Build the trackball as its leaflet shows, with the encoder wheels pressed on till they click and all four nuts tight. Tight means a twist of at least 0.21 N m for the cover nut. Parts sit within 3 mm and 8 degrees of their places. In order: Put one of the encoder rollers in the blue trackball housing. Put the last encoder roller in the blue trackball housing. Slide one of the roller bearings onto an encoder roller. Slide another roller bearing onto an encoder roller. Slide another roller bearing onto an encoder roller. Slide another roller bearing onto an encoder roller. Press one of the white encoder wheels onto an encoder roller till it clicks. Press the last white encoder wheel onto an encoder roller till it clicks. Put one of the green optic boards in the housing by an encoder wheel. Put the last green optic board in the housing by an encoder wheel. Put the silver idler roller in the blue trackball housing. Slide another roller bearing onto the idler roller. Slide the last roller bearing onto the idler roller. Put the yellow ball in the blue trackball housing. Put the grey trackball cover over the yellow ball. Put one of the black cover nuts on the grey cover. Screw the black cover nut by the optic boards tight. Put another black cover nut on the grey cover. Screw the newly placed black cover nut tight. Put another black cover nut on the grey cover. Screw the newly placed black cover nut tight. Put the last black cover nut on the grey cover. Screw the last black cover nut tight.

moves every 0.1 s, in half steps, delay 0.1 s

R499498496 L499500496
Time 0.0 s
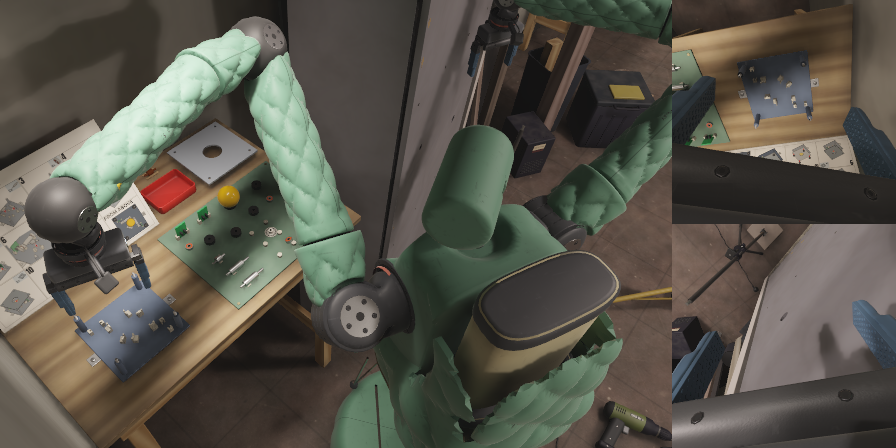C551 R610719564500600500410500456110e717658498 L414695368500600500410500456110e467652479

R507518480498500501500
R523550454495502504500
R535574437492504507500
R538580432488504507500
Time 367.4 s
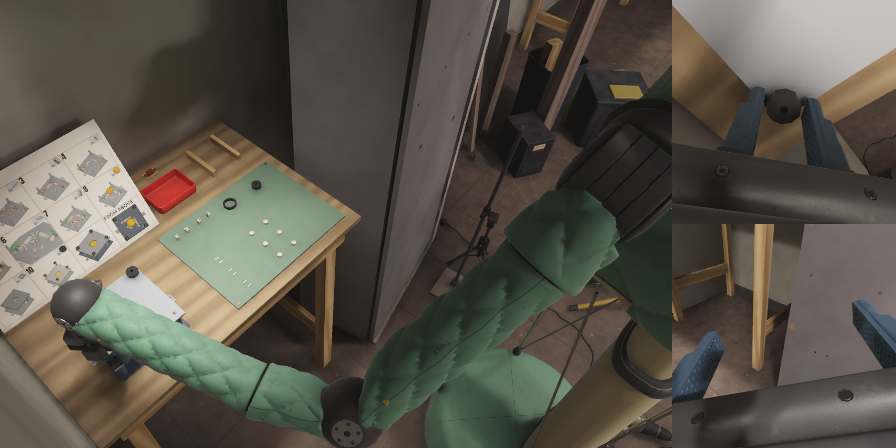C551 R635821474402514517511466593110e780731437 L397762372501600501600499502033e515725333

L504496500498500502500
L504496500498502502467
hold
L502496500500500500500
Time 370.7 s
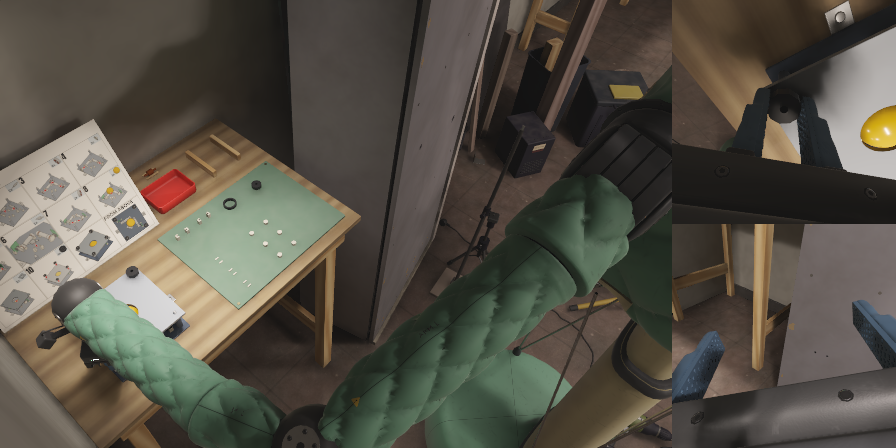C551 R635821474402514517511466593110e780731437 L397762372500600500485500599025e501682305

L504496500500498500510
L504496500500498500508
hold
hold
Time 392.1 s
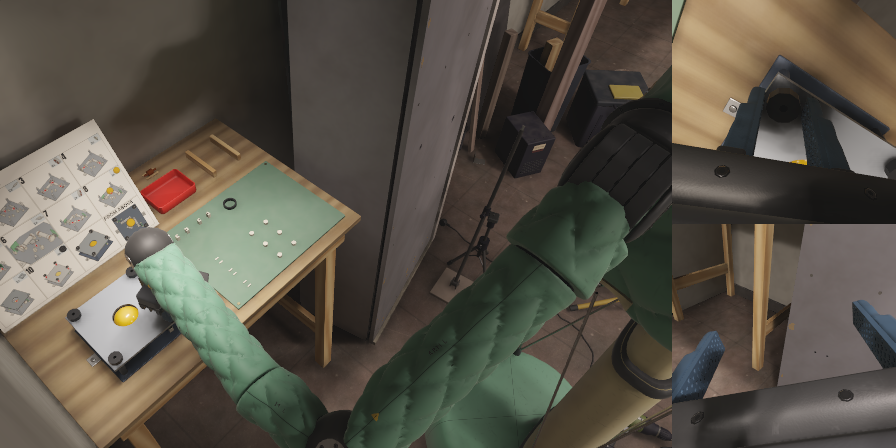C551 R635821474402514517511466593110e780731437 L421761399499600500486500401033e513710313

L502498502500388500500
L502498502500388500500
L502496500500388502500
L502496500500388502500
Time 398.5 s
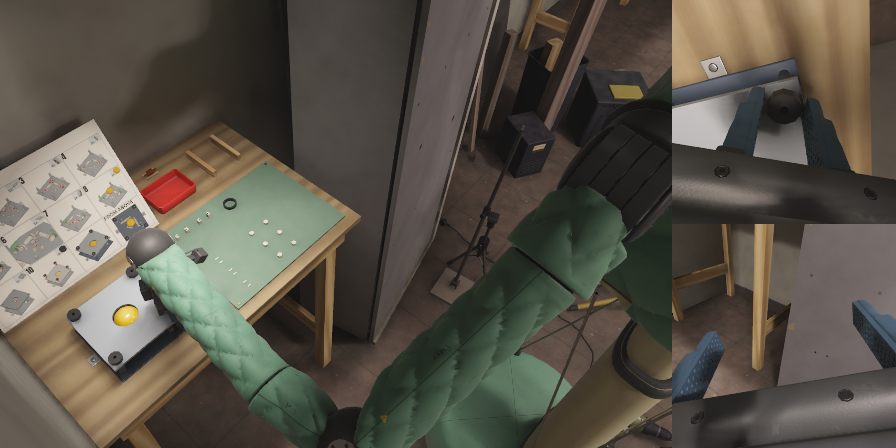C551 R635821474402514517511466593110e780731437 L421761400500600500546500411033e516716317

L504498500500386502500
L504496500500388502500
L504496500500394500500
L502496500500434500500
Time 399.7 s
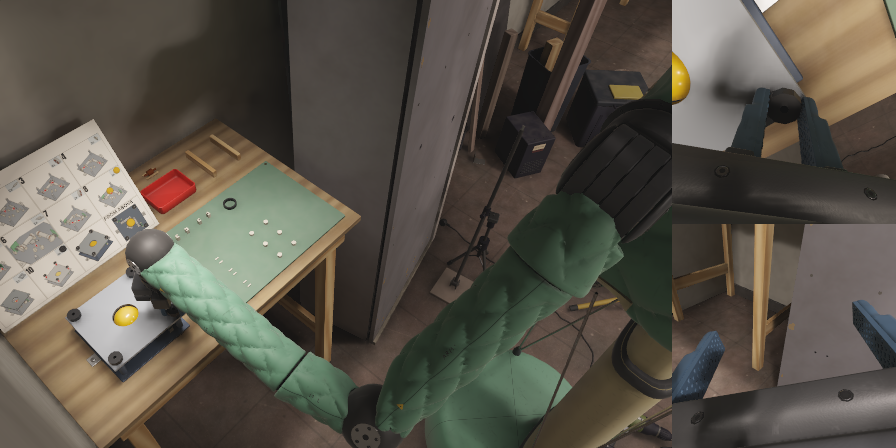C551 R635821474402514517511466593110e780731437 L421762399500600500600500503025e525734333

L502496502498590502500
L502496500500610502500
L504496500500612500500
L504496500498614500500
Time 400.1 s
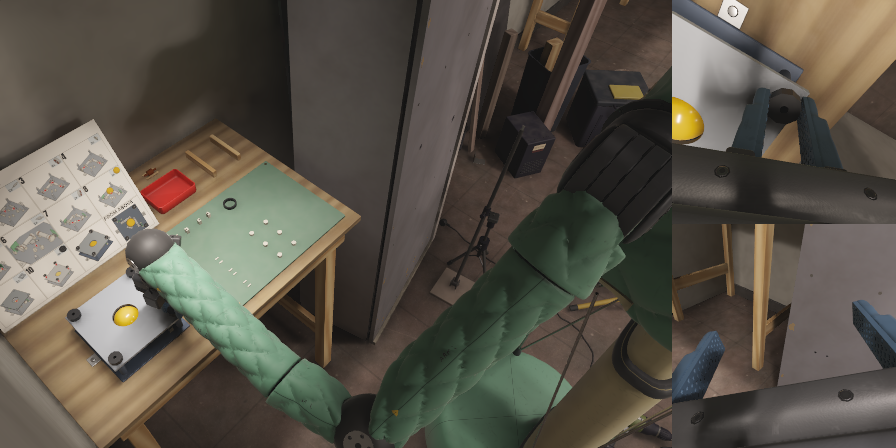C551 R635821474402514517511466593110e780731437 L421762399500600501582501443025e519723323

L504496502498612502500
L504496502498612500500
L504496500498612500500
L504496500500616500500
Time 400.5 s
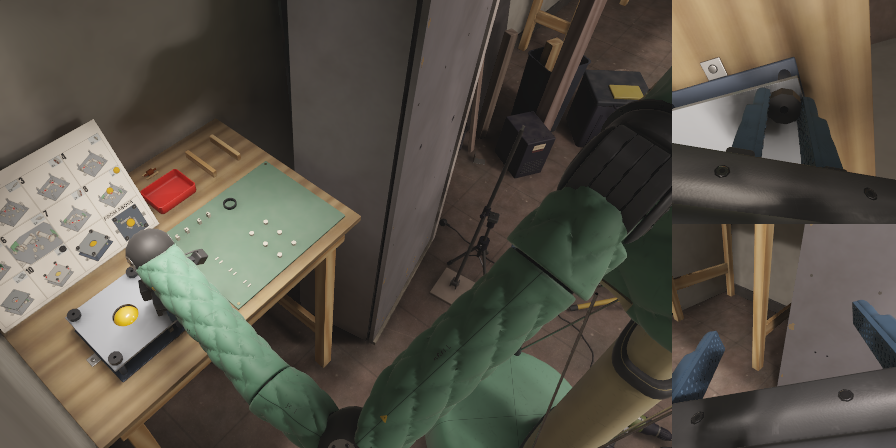C551 R635821474402514517511466593110e780731437 L421762400499600500513500401025e513711314

L504496500498614500500
L504496500498614500500
L504496500498614500500
L504496500498614500500
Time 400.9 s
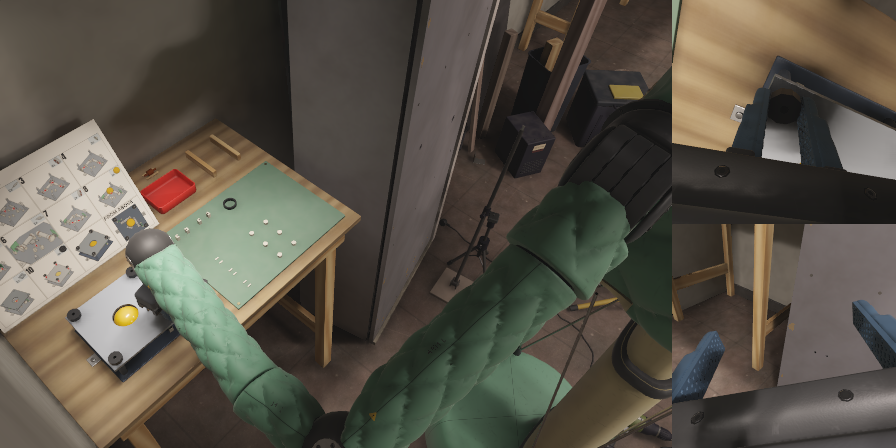C551 R635821474402514517511466593110e780731437 L421762400499600500444500417025e509702310

L504496500498612500500
L504496500498612500500
L504496500498614500500
L504496498498614502500
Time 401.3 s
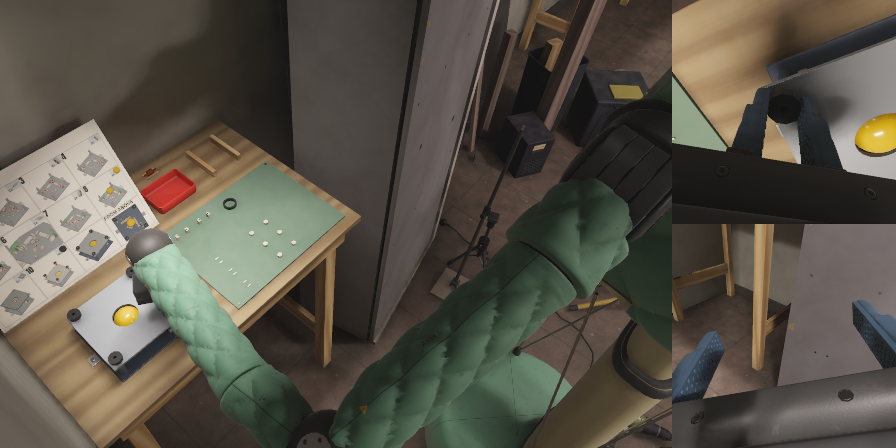C551 R635821474402514517511466593110e780731437 L421762400500600500400500497025e504690307

L504496498498614502500
L502496498498614502500
L502496500498614502500
L502496500498614502500
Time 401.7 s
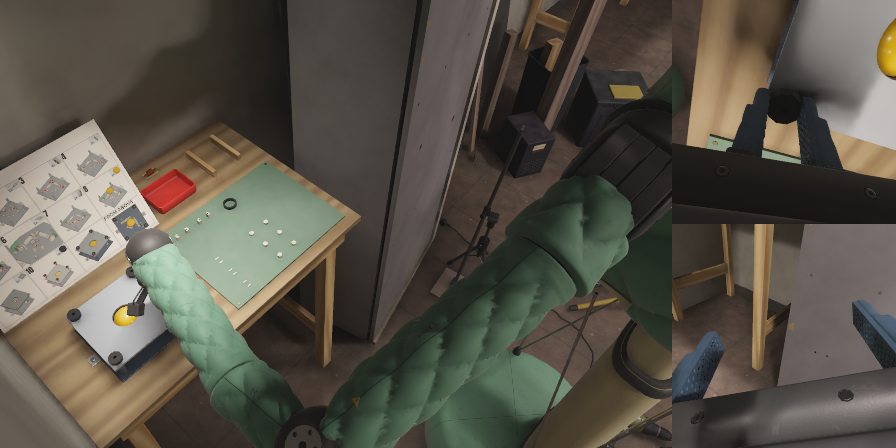C551 R635821474402514517511466593110e780731437 L421762400500600500431500572025e502683305

L502496500498606502500
L502496500500566500500
L502496500500526500500
hold
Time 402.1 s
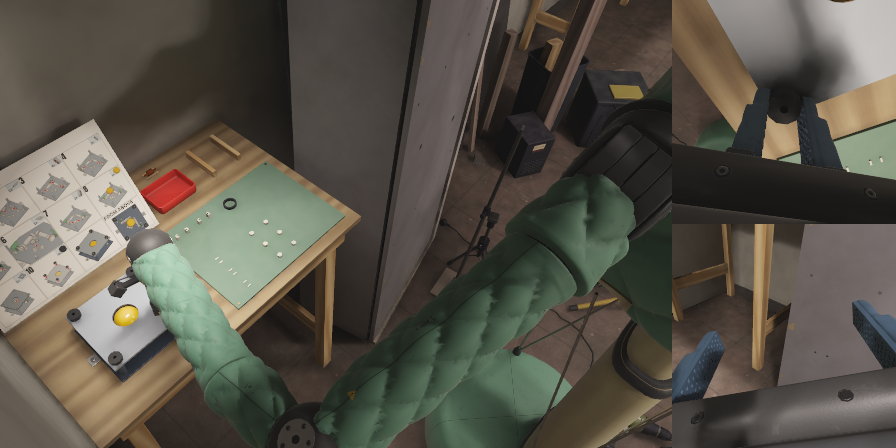C551 R635821474402514517511466593110e780731437 L421762400500600500483500598025e500680305

hold
L502496500500498500510
L502496500500498500508
hold
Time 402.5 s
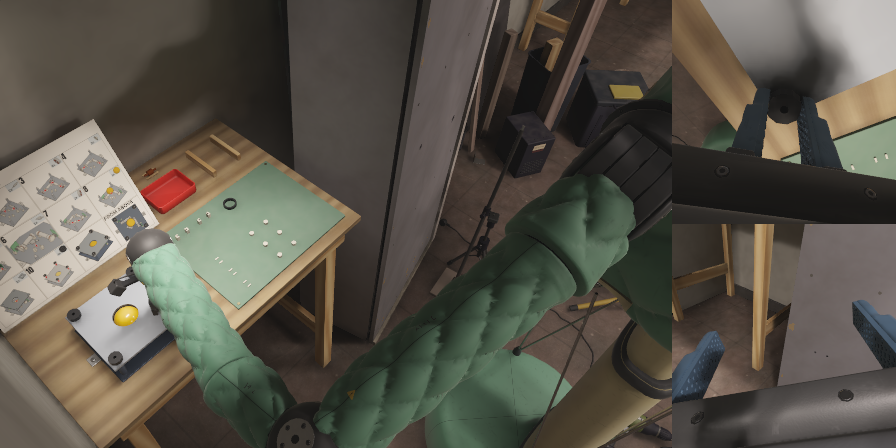C551 R635821474402514517511466593110e780731437 L421762400500600500484500599035e500680305

hold
L502494500500492502500
L504494500500454502500
L504496500500412500500
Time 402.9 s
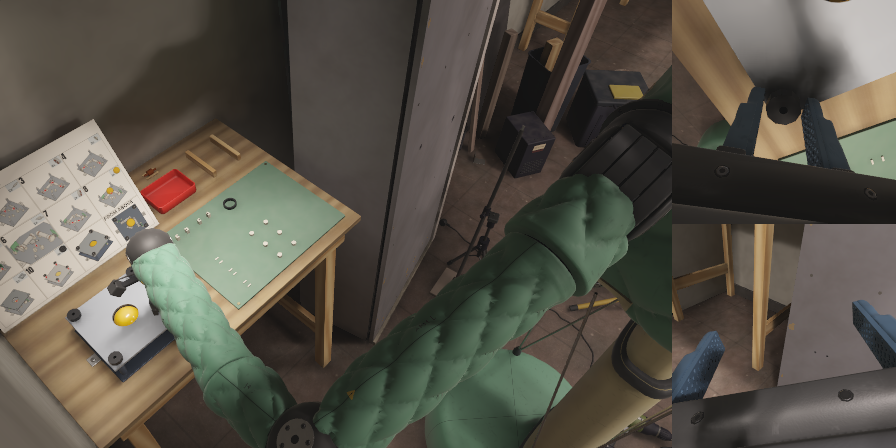C551 R635821474402514517511466593110e780731437 L421761400499600500471500596033e501681305

L504498500500392500500e510532507
L502496500500386500500
L502496500500386500500
L502496498500390500500
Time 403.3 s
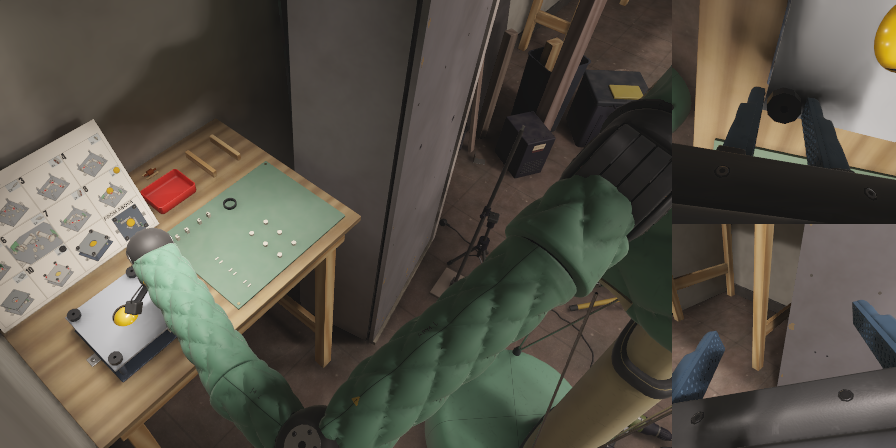C551 R635821474402514517511466593110e780731437 L421762400499600500415500553033e502685306

L504496500502390500500
L504496502502388500500e517542511
L502496500500386500500
L502498500500384500500
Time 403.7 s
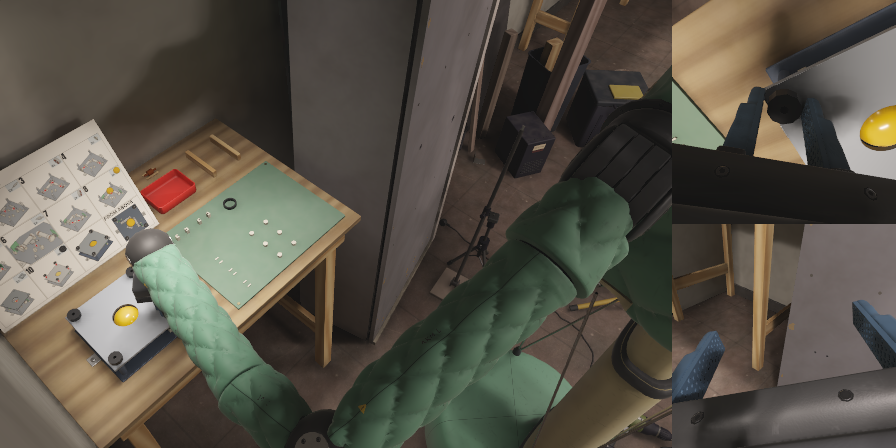C551 R635821474402514517511466593110e780731437 L421762400500600500407500464033e506694307

L502496500500384500500
L504498500500388500500
L504496500500388500500
L502496500500386500500
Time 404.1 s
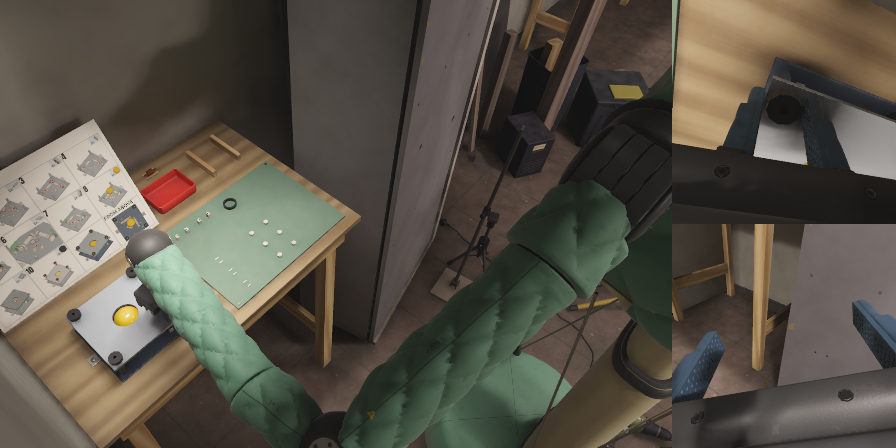C551 R635821474402514517511466593110e780731437 L421762399500600500465500406033e510703310

L502496502500388502500
L502496502500388502500
L504496500500386500500
L504496500500388500500
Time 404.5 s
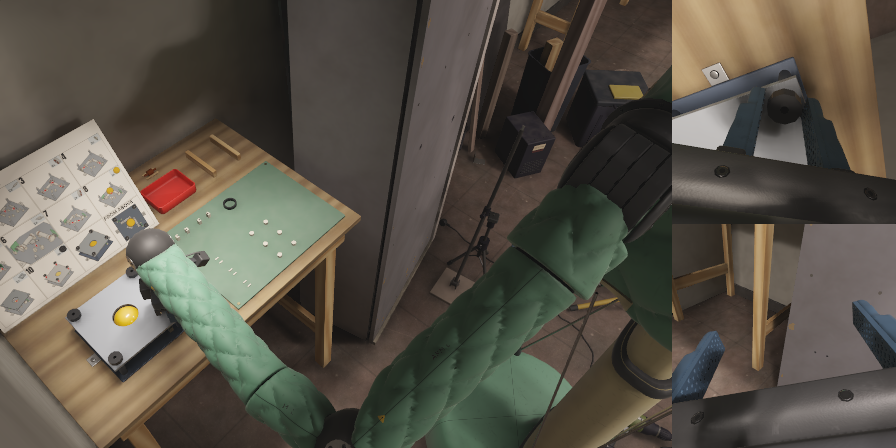C551 R635821474402514517511466593110e780731437 L421762400499600500546501411033e516715317

L502498500500390500500
L502496500500390500500
L502496500500386500500
L504496502500394500500
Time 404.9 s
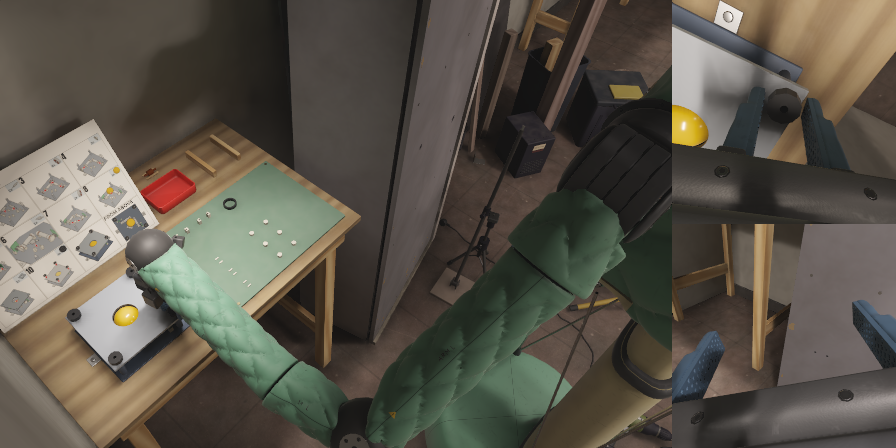C551 R635821474402514517511466593110e780731437 L421761400500600500597500475033e522728327

L504498500500436500500
L502496500498476502500
hold
L502496500500502500467
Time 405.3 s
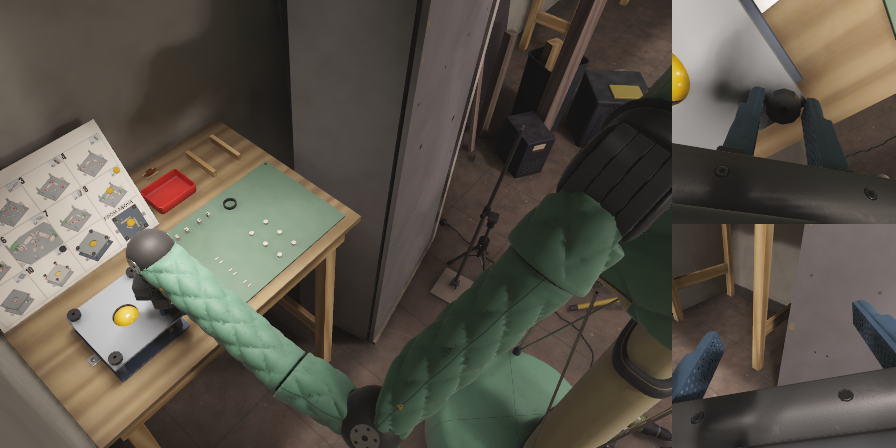C551 R635821474402514517511466593110e780731437 L421762400499600500600501504033e525733332

L502496500500502500500
hold
hold
L502496500500508500500
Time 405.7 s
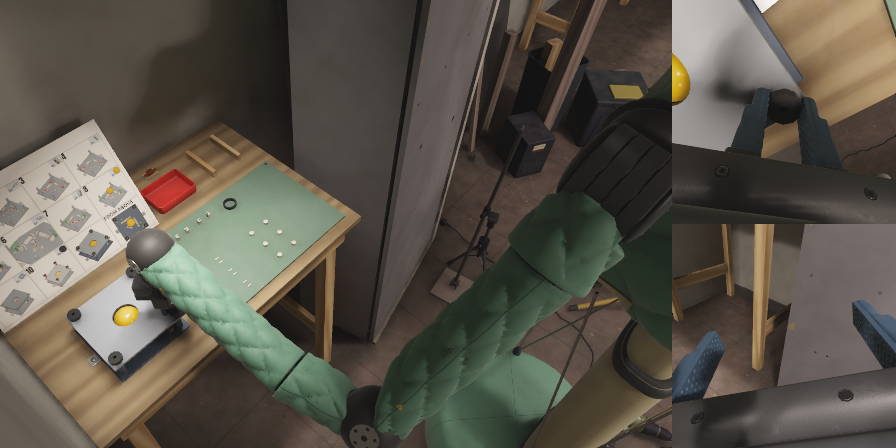C551 R635821474402514517511466593110e780731437 L421762400499600500600501503026e524733332

L502496500500546500500
L502496500500588500500
L502496500500610500500
L502496500500612500500
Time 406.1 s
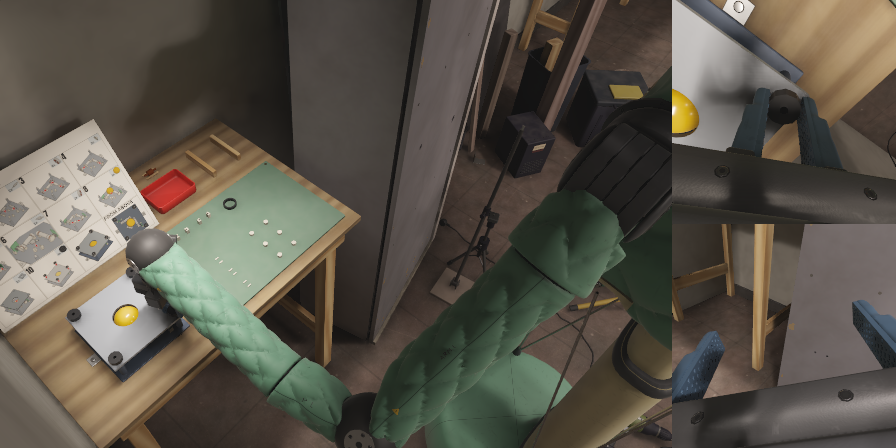C551 R635821474402514517511466593110e780731437 L421762400500600500587500452025e520725324

L502496500498612502500
L502496500498616502500
L502496500498614500500
L502496500498612500500
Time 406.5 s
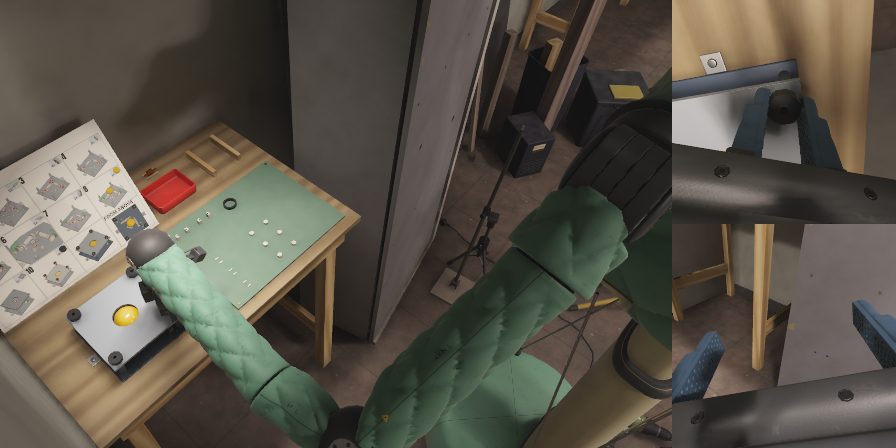C551 R635821474402514517511466593110e780731437 L421762400499600500533500406025e516716317

L502496500498614500500
L504496500498614500500
L504496500498614502500
L504496500498614502500
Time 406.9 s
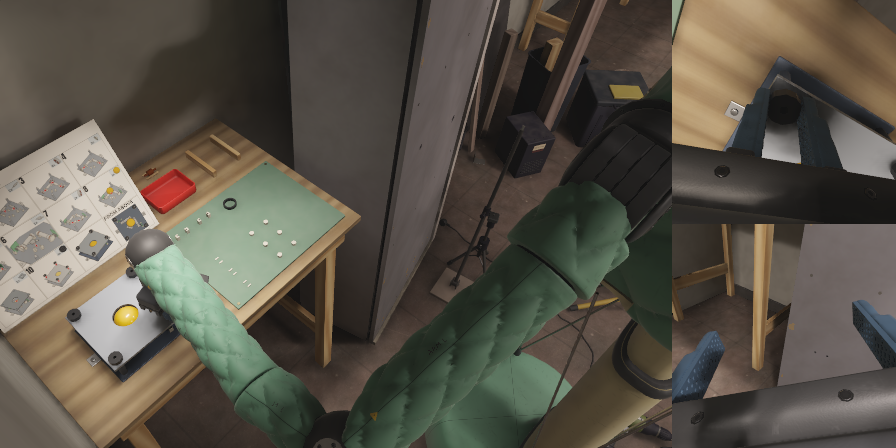C551 R635821474402514517511466593110e780731437 L421762400500600500452500412025e510704311

L504496500498612500500
L502496500498612500500
L502496500498612500500
L502496500498614502500
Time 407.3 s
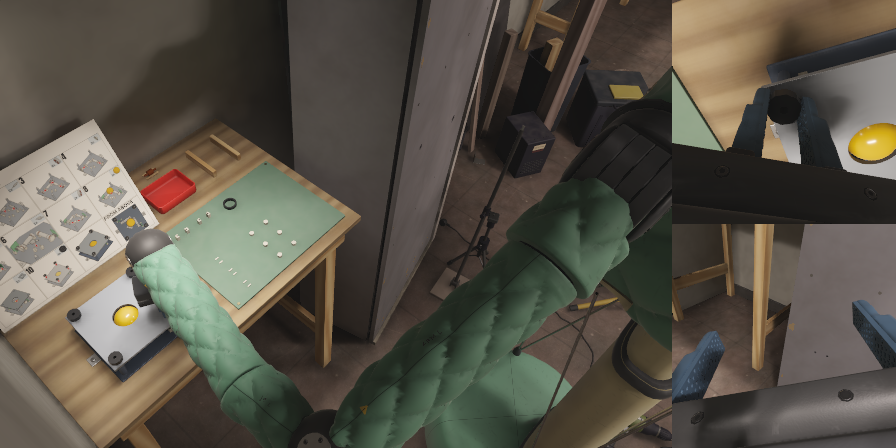C551 R635821474402514517511466593110e780731437 L421762400500600500403500476025e506693307

L504496500500612502500
L504496500500612500500
L504496500498614500500
L504496500498612502500
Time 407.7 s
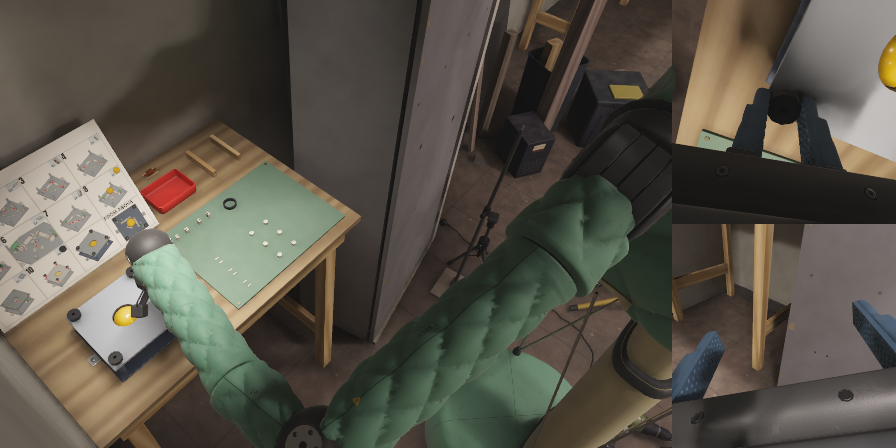C551 R635821474402514517511466593110e780731437 L421762400500600500417500556025e503686306

L504496500500612502500
L504496500500608500500
L504496500500568500500
L504496500500524500500
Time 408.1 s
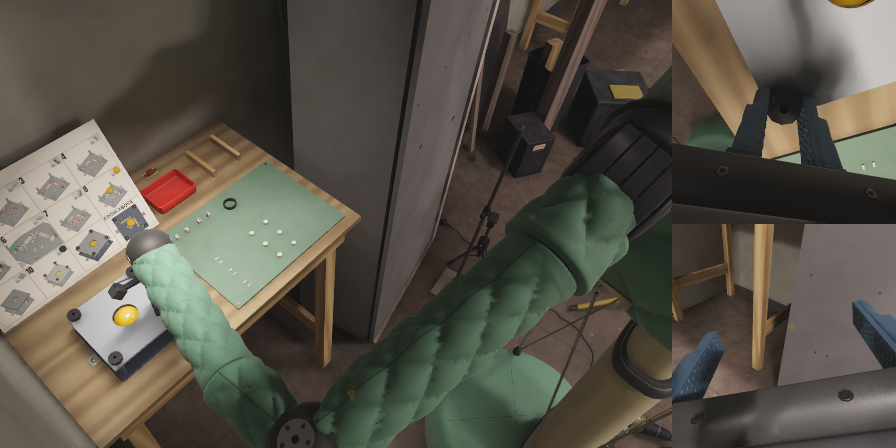C551 R635821474402514517511466593110e780731437 L421762400499600500483500599025e500680305

hold
hold
L504496500500500500510
L504496500500500500508
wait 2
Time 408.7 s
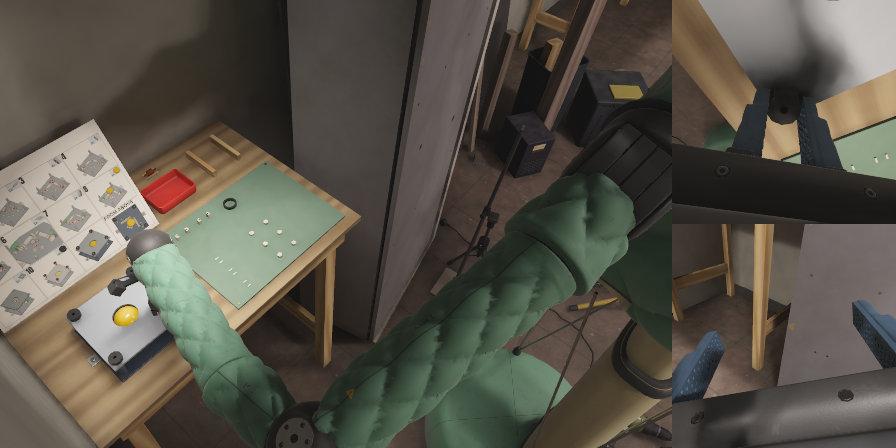C551 R635821474402514517511466593110e780731437 L421762400499600500485500599025e500680305

hold
hold
L500496500500474500500
L502496500500430500500
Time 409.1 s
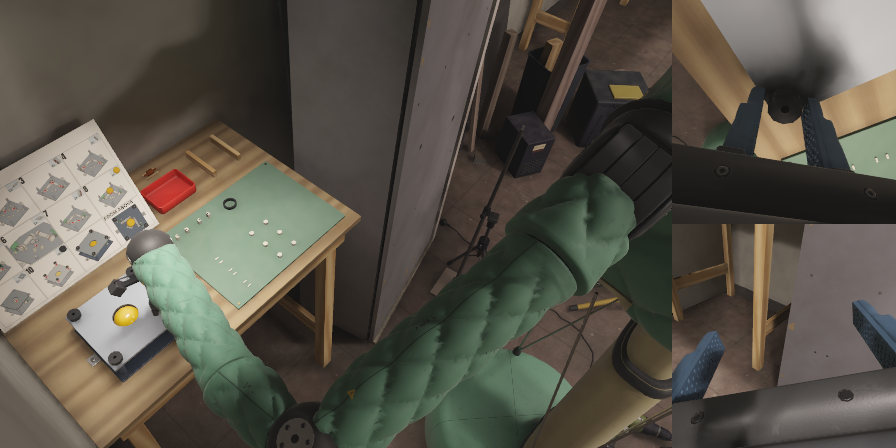C551 R635821474402514517511466593110e780731437 L421762400500600500478500598033e500680305

L502496500500398500500e510530505
L504496500500388500500
L504496500500388500500
L502496500500388500500
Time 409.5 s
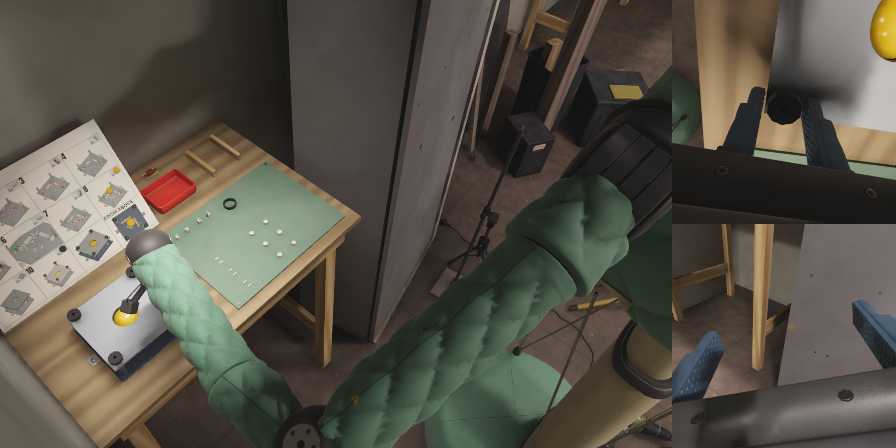C551 R635821474402514517511466593110e780731437 L421762400500600500415500553033e503685306

L502496500500388500500
L502496502500388500500
L504496500500386500500
L504496500500386500500
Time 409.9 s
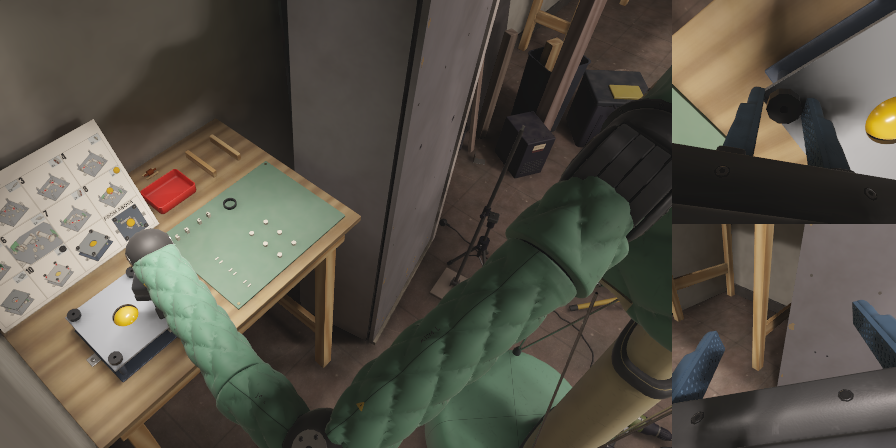C551 R635821474402514517511466593110e780731437 L421762400500600500404500473033e505692307

L504496500500388502500e519548515
L502496500500390502500
L502498500500388500500
L502496500500388500500
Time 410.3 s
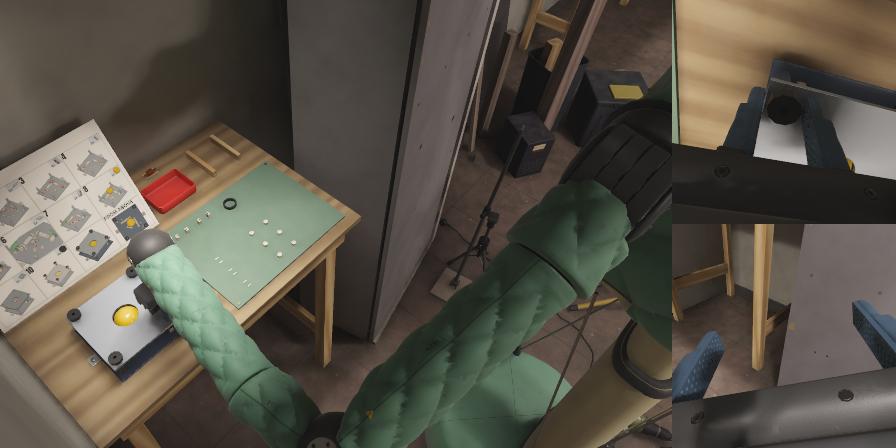C551 R635821474402514517511466593110e780731437 L421762400499600500455500411033e510702310

L502496500500386500500
L502496500500386500500
L502496500500388500500
L504496502500388502500
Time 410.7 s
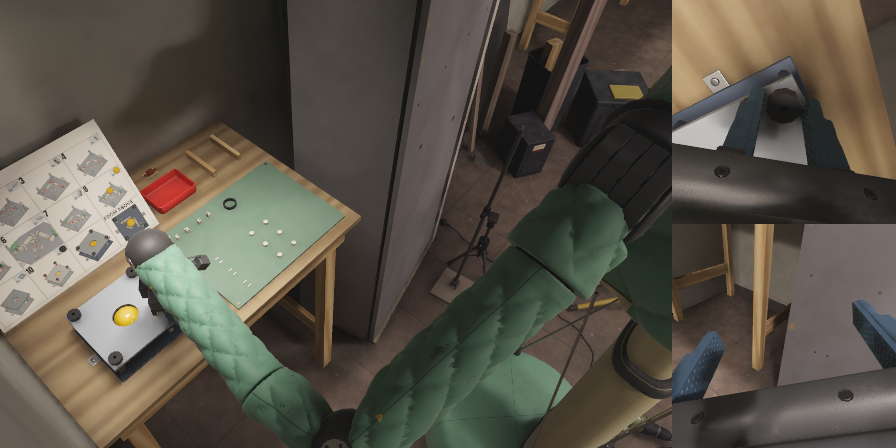C551 R635821474402514517511466593110e780731437 L421762400500600500527500404033e513710314

L504496502500390502500
L504498500500386500500
L502498500500386500500
L502496500500386502500
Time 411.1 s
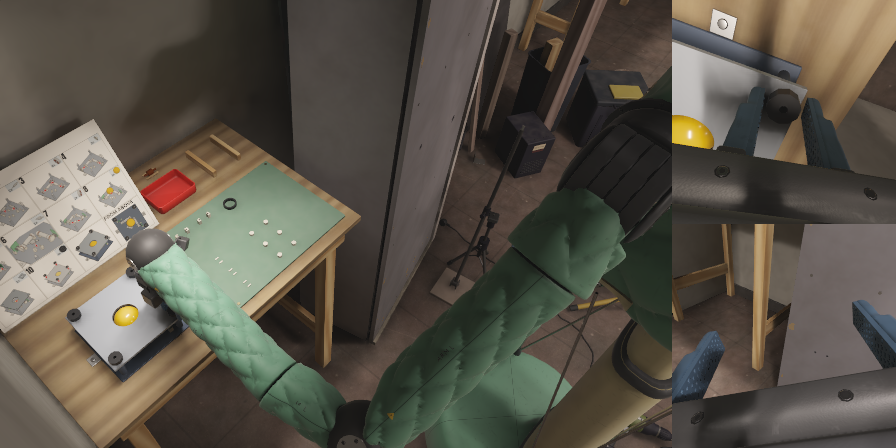C551 R635821474402514517511466593110e780731437 L421762400500600500593500464033e521726325

L502496500500410502500
L504496500500456500500
L502496500
hold
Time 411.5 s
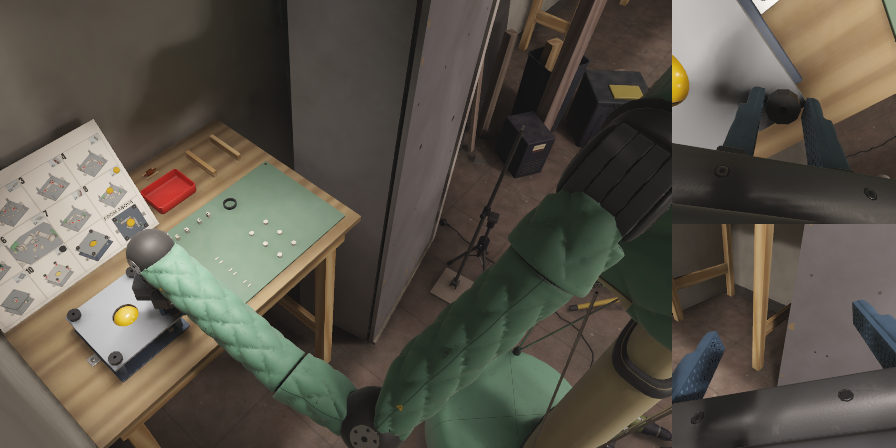C551 R635821474402514517511466593110e780731437 L421762400500600500600500504033e524733332

L502496500500500500467
hold
hold
hold
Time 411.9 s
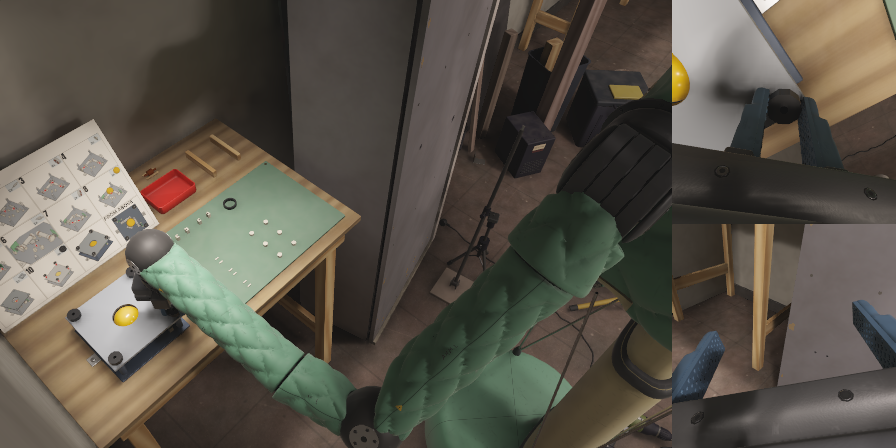C551 R635821474402514517511466593110e780731437 L421762400500600500600500504026e524733332

L502496500498526502500e489482481
L502496500498570502500
L502496500500602500500
L502496500500612500500
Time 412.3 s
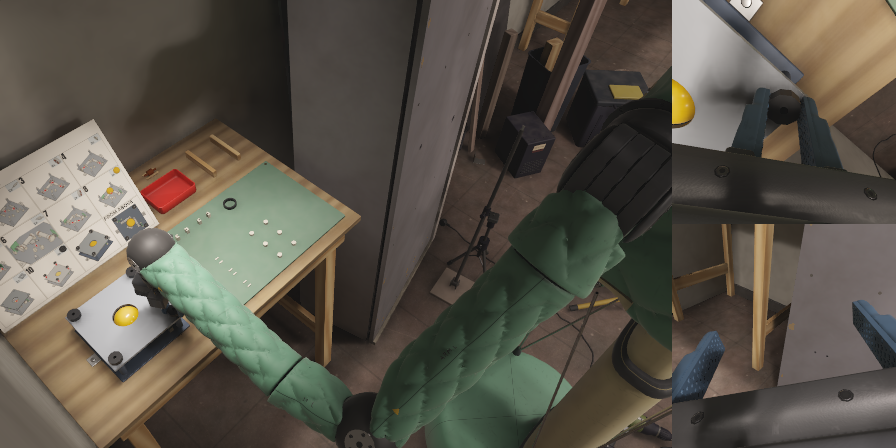C551 R635821474402514516511466593110e780731437 L421762400499600500592501461025e521726325

L502496500498612500500
L502496500498612500500
L502496500498614500500
L502496500498616500500
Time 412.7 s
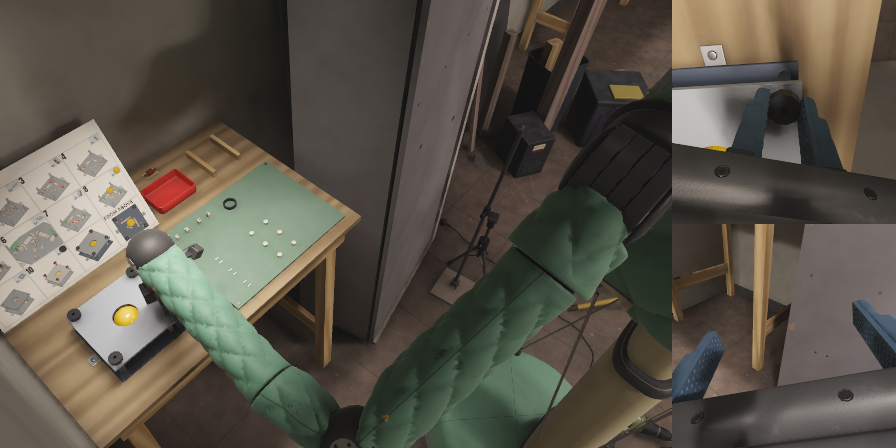C551 R635821474402514517511466593110e780731437 L421762400500600500543501410025e516717318

L502496500498614500500
L502496500498614500500
L502496500498614502500
L502496500498614502500
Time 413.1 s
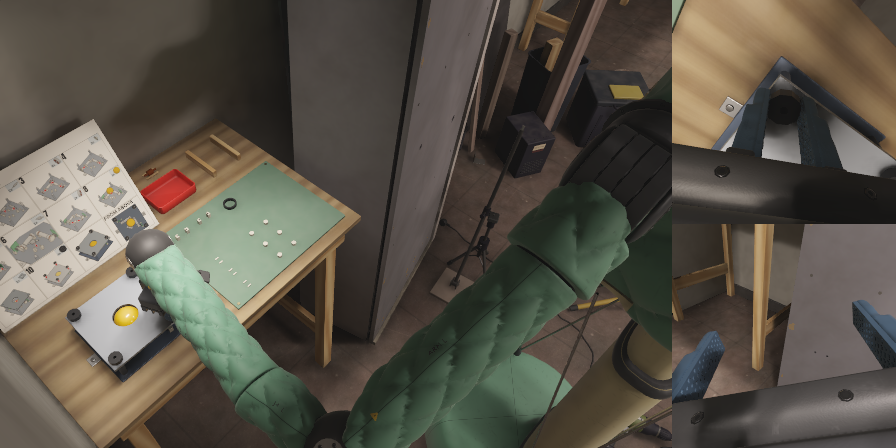C551 R635821474402514517511466593110e780731437 L421762400500600500462500408025e510704311

L502496500498612500500
L502496500498612502500
L502496500500614502500
L502496500500614500500
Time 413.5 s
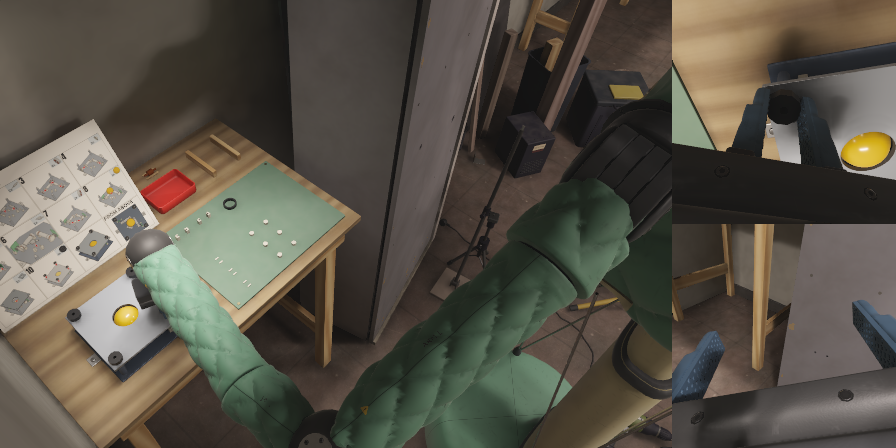C551 R635821474402514517511466593110e780731437 L421762400500600500403500476025e505692307

L502496500498614502500
L502496500498614502500
L504496500500612500500
L504496500500612500500
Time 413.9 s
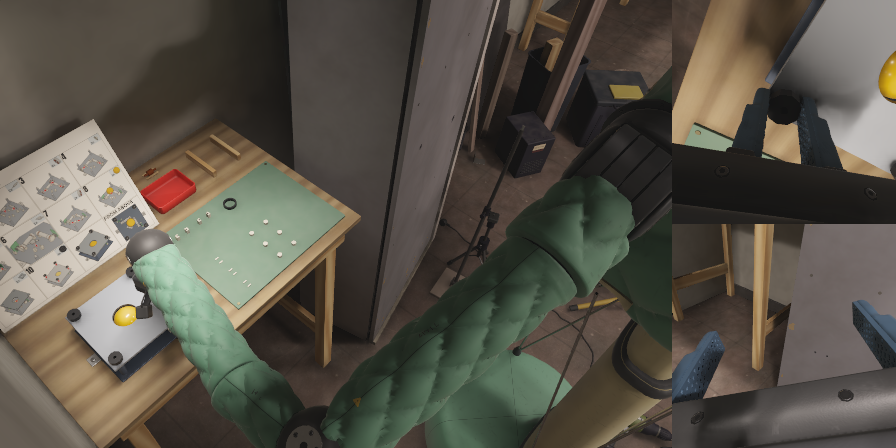C551 R635821474402514517511466593110e780731437 L421762400500600500417500556025e502685306

L504496500500612500500
L504496500498612500500
L504496500500590500500
L504496500500546500500
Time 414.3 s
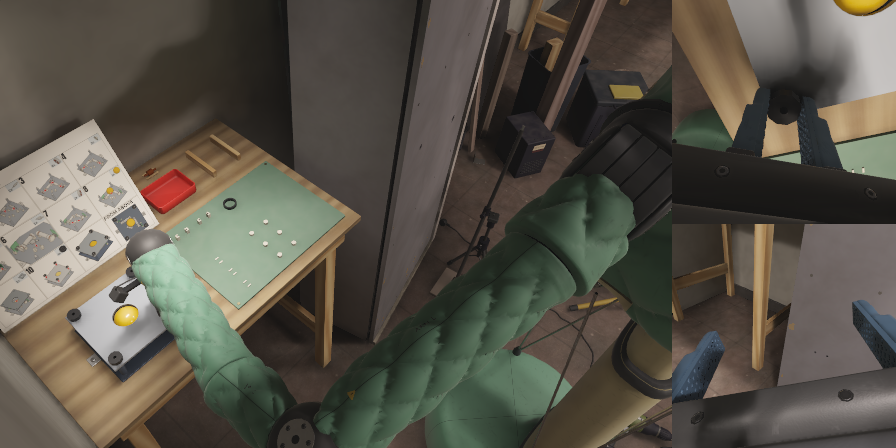C551 R635821474402514517511466593110e780731437 L421762400500600500474500596025e500681305

hold
hold
L504496500500498500510
L504496500500498500508
hold
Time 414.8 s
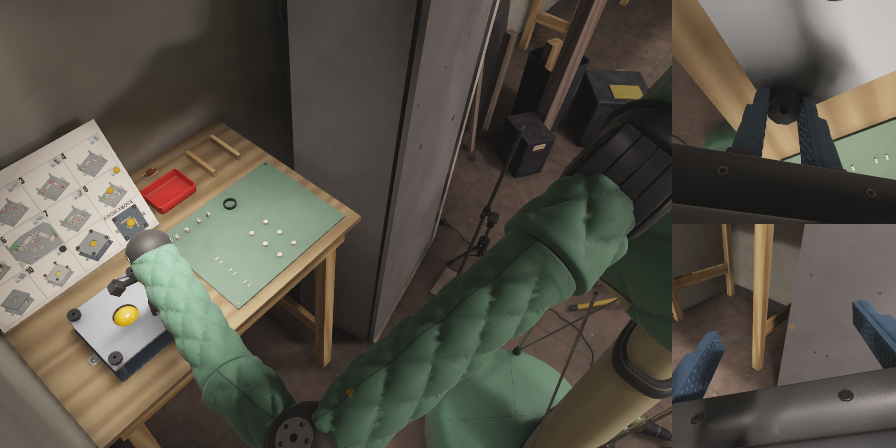C551 R635821474402514517511466593110e780731437 L421762400500600500485500599025e500680305

hold
L502494500500492502500
L502496500500454502500
L502496500500412500500
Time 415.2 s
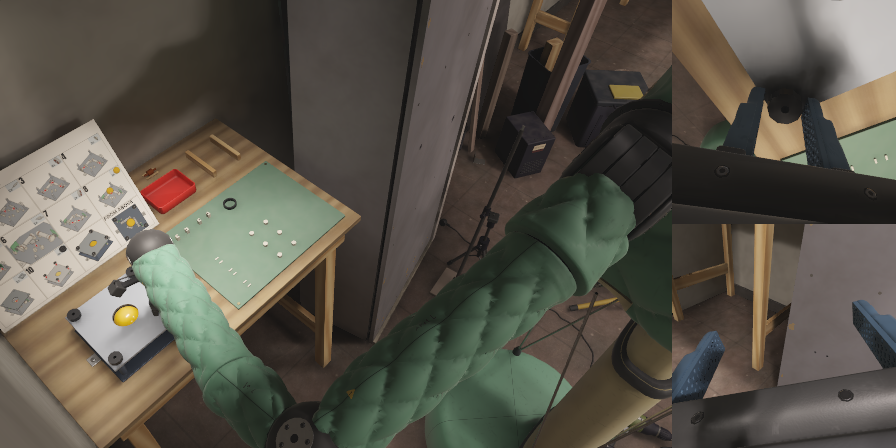C551 R635821474402514517511466593110e780731437 L421762399499600500478500598033e500680305

L502498500500392500500
L502496500500386500500e510534507
L502496500500386500500
L504496500500388500500
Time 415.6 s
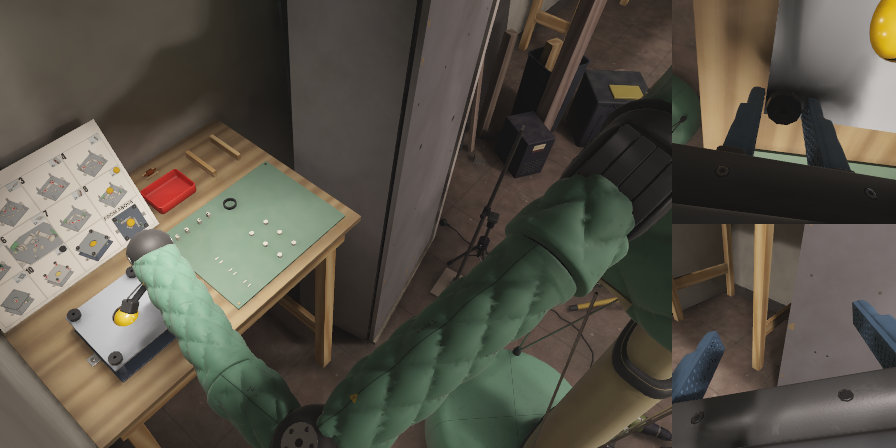C551 R635821474402514517511466593110e780731437 L421762400499600500421500562033e502684305

L504496500500386500500
L502496502500388500500
L502496500500386500500
L502496500500388502500
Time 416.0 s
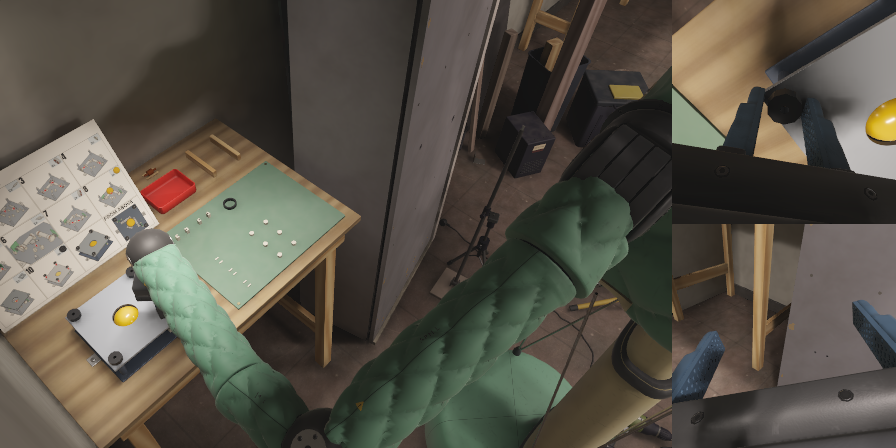C551 R635821474402514517511466593110e780731437 L421762400500600500404500473033e505692307

L504498500500390502500
L504496500502390500500e521550517
L504496500502388500500
L502498500500388500500
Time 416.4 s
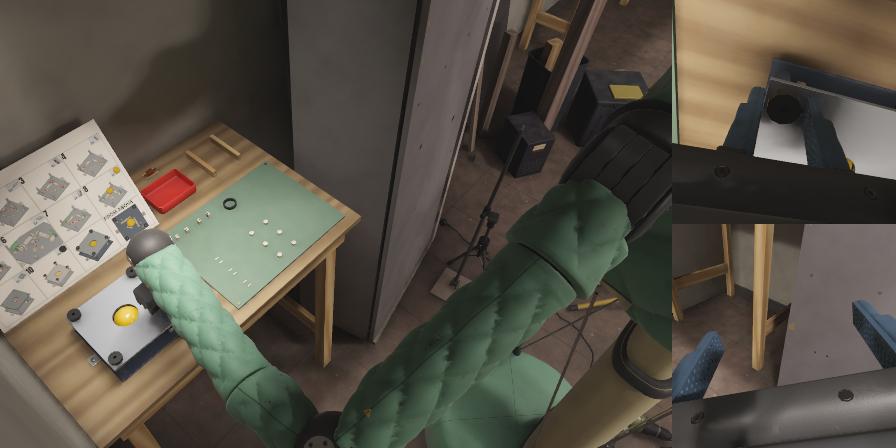C551 R635821474402514517511466593110e780731437 L421762400500600501454500411033e510702310

L502496502500384500500
L502496500500388500500
L502496500500388500500
L502496500500388502500
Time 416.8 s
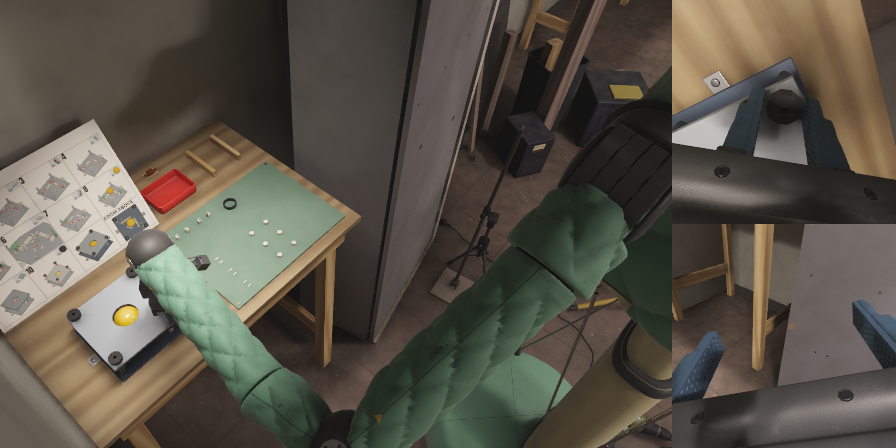C551 R635821474402514517511466593110e780731437 L421762399500600500537500407033e515713315

L502496500500388502500
L504496500500386500500
L504496500500388500500
L502496502500396500500
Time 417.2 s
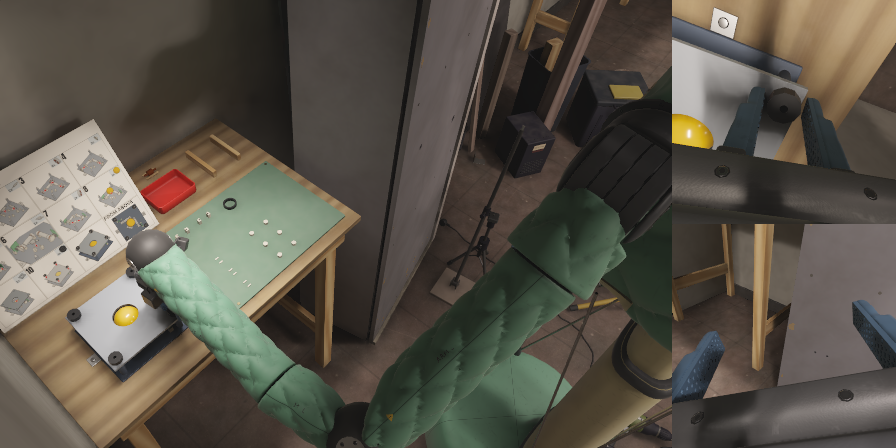C551 R635821474402514517511466593110e780731437 L421762399500600501594501465033e521727325

L502498500498434500500
L502498500498474500500
hold
L504496500500500502467
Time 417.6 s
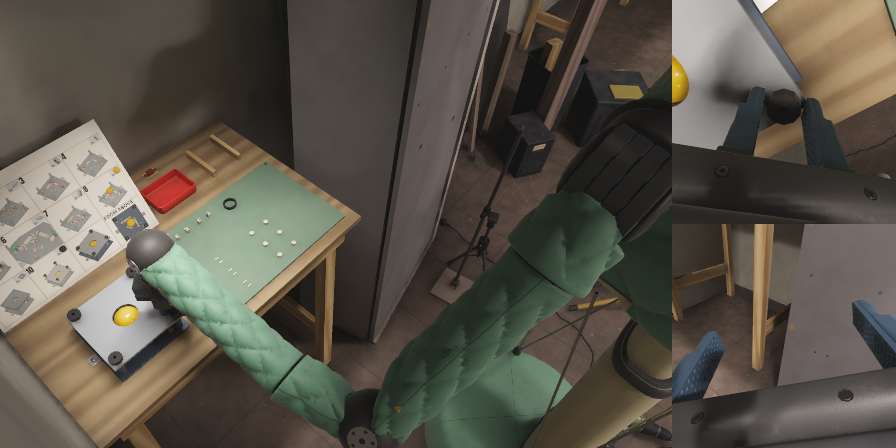C551 R635821474402514516511466593110e780731437 L421762400500600500600500504033e523731330

L504496500
hold
hold
L502496500500508500500
